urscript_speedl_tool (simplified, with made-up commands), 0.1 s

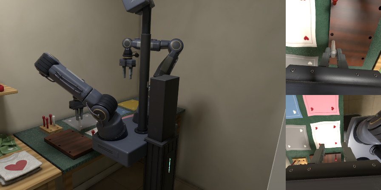R -97 277 1444, 0 100 0, 78 0 -63, 45. L -389 528 1286, -1 100 0, -62 0 -78, 17. Base. Camera 680, 1 27 96, 100 -4 0

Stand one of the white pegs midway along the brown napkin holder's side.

right: speedl(in_tool([0.003, 0.002, 0.000, 0.00, 0.00, 0.00]), a=5)
right: rq_move(152)
left: speedl(in_tool([0.038, -0.014, 0.077, 0.00, 0.00, 0.00]), a=5)
left: rq_move(255)
set_base([0.000, 0.000, 0.00])
